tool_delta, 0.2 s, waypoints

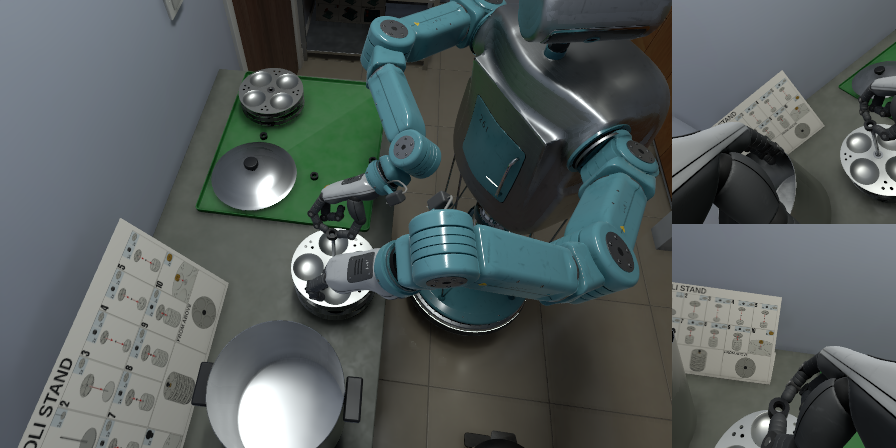R -24 754 428, -22 84 -50, -92 0 40, 7, tips 18 31 107, 19 62 108, 7 45 63. L 22 620 260, 12 99 8, 99 -11 -11, 96, tips 15 12 123, 21 -106 124, 4 -106 125. Base. Camera 989, -2 86 52, 100 2 0

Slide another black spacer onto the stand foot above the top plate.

R492500508500500500493t499504498i501492497m500500500 L500500500 B500500500
